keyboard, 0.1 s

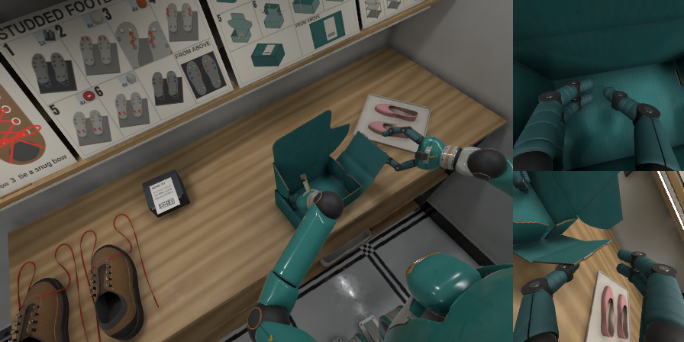R 325 677 498, -70 40 59, 12 -75 65, 54, tips 0 -37 146, 12 35 147, -12 35 146. L 69 811 407, -20 83 52, 93 0 36, 13, tips 0 16 145, 12 -14 147, -12 -14 146. Base. Camera 1636, -8 84 54, 100 10 0

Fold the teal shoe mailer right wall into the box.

R> a5 r2 s2 k3 e1 j2 x1 L> z4 middle 0 -1 0
